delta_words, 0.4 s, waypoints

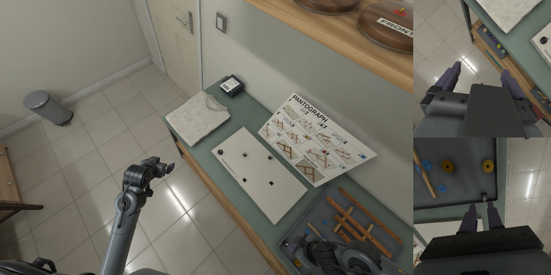R 365 778 -125, 0 100 0, -73 0 -68, 26. L -206 701 200, 9 88 46, 98 2 -22, 94. Base. Camera 864, 0 90 43, 100 0 0

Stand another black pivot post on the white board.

R down 13 near 9 tipaway 0 L away 1 tipaway 0 B500500500
